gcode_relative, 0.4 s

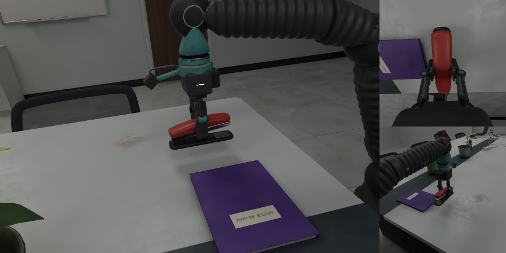R 585 -53 83, 0 1 -100, 0 -100 -1, 34. Camera 704 464 352, -16 -88 -45, -97 22 -8

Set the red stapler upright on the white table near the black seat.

G91 G1 X15.0 Y-78.5 Z-15.3 A0.0 B0.0 C0.0 S0.1
